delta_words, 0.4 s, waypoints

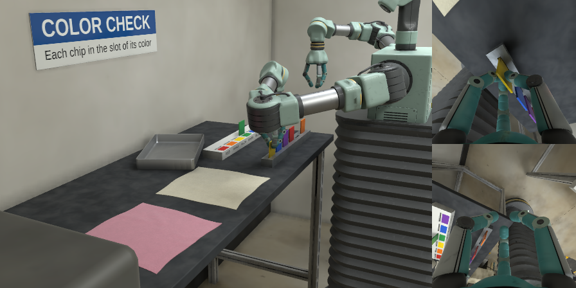R 433 331 2006, 1 100 0, 88 -1 -48, 24, tips 0 -20 147, 17 10 147, -17 10 147. L 186 453 1509, 0 100 0, -88 0 48, 0, tips 0 9 146, 5 -5 145, -5 -5 145. Base. Camera 522, -1 28 96, 100 2 0

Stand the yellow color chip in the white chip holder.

R right 0 close 1t500500500i500500500m500500500 L up 28 away 1 tipaway 0 open 42t500469477i468522466m532521466 B500500500
